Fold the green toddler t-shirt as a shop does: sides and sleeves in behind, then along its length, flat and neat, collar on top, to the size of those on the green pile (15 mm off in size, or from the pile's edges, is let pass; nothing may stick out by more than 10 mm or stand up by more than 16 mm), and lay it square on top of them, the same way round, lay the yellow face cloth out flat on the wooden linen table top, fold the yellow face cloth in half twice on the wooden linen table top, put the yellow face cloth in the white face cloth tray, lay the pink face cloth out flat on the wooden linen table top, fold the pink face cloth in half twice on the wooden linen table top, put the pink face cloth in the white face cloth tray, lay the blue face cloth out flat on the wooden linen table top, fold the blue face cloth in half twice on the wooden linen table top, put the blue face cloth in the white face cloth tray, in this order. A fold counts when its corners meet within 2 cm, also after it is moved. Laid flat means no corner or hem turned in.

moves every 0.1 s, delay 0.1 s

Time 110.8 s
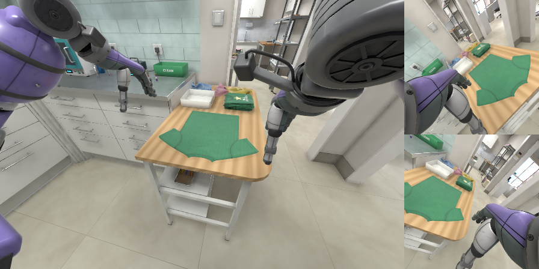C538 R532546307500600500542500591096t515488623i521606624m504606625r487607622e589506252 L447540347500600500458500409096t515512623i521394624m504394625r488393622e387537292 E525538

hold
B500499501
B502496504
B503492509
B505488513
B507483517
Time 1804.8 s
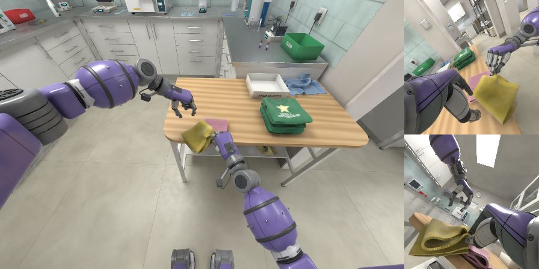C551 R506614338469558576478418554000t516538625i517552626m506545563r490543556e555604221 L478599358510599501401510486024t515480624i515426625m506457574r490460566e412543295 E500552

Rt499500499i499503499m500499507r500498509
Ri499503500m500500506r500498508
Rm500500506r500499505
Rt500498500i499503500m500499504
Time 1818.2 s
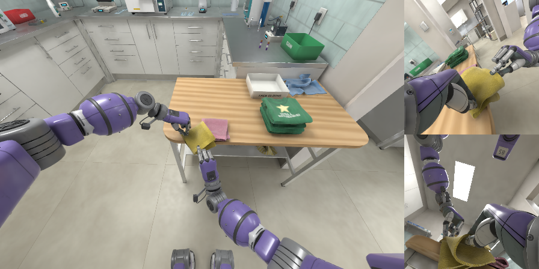C551 R491621327471500596500400500000t515536626i516553626m506545563r490543556e547604237 L475619348518598502403518486000t514459624i517450625m506455563r490457556e406555288 E500552

R498499497500502500500
R498499497500502500500
R499500497500502500500
R499500498
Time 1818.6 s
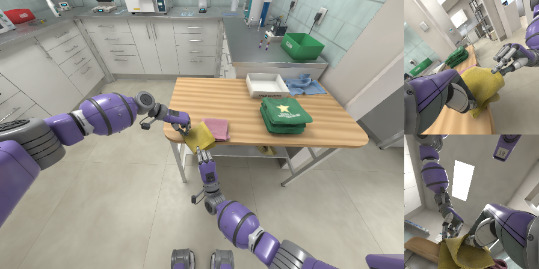C551 R490620326473500596500400500000t515536626i516553626m506545563r490543556e546604236 L476619348518598502403518486000t514460624i517450625m506455563r490457556e406555288 E500552

hold
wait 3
Rt501513496i502490497m500500501r500499501
Rt501508497i501496498m500499505r500498505
Rt500503498i500502499m500500506r500498508
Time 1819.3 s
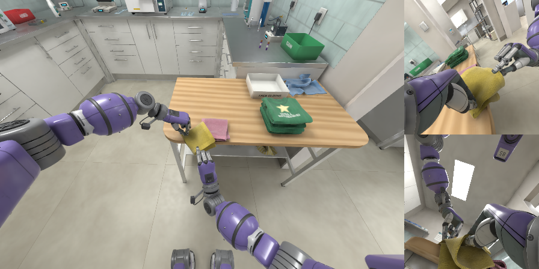C551 R490620325474500597500400500000t515536626i516553626m506545563r490543556e546604235 L475619348518598502403518486000t515459624i517450625m506455563r490457556e406555288 E500552

Rt499502499i499503500m500498508r500500507
Ri499504499m500499507r500499506
Rt500502499i500502499
Rt500499499i499503499
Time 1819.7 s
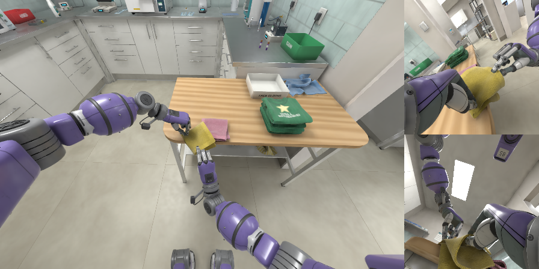C551 R490620325474500597500400500000t515537625i516556625m506543573r490541565e546604235 L475619348518598502403518486000t515459624i517450625m506455563r490457556e406555288 E500552

R500501500t500499499i500501500
Rt500496500i499503500
hold
Rt500496500i499503500
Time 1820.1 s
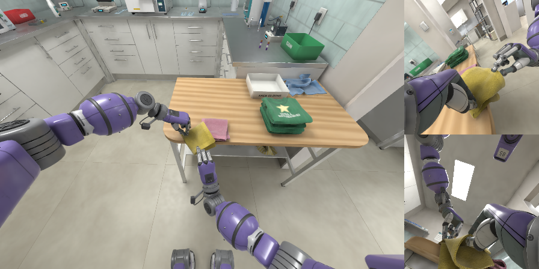C551 R490620325474500597500400500000t515536624i516558625m506543574r490540566e546604235 L475619348518598502403518486000t515459624i517450625m506455563r490457556e406555288 E500552

R500501500t500498500
R500502498t500496500i499504500 L500501500
R501503496t501499500i500502500
R502504495t500495500i499505500
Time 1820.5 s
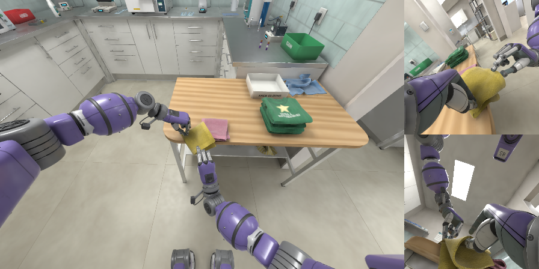C551 R490620325474500597500400500006t515531624i515562625m506543574r490540566e546604235 L475619348518598502403518486000t515459624i517450625m506455563r490457556e406555288 E500552

R503504495t500498500i500502500
R504503493499501500500t500494500i500506500 L500501500501500501500
R505502490t500499500i500502500
R505501488498501499500t500494500i499506500
